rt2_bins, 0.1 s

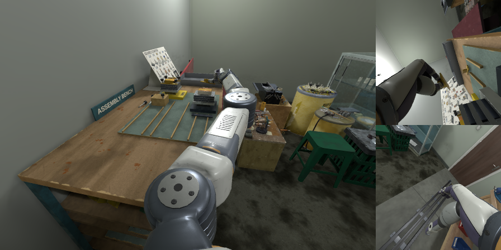R 625 1 110, 0 0 -100, 100 0 0, 96, tips 15 -12 123, 21 106 124, 4 106 125, -13 107 122, -28 104 102. L 315 1021 127, -59 75 -31, -76 -64 -10, 0, tips 15 -41 124, 16 -54 126, 6 -45 63, -10 -42 56, -22 -42 51. Base. Head 83 31. Camera 61 89 391, 10 85 -52, 99 -12 0

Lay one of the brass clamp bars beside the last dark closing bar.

0 128 128 128 128 128 128 0 128 128 128 128 128 128 128 128 128 128 128 128 128 128 128 128 128 134 128 128 128 255 128 128 128 128 128 128 128 128 128 128 128 128 128 128 128 128 128 128 128 128
